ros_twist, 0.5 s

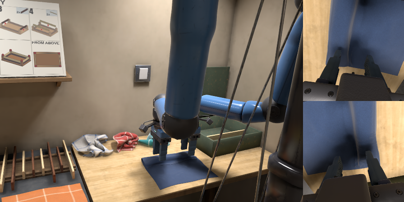R 411 -54 57, 1 0 -100, 100 -5 1, 50. L 417 85 57, 0 0 -100, -100 4 0, 50. Base. Camera -424 577 549, 85 -45 -26, -45 -89 5

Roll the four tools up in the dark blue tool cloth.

right_twist: {linear: {x: -0.167, y: -0.023, z: -0.004}, angular: {x: 0.00, y: 0.01, z: 0.00}}
right_gripper: {position: 0.032}
left_twist: {linear: {x: -0.166, y: 0.036, z: -0.003}, angular: {x: 0.00, y: 0.01, z: 0.05}}
left_gripper: {position: 0.032}
cmd_vel: {linear: {x: 0.000, y: 0.000}, angular: {z: 0.000}}
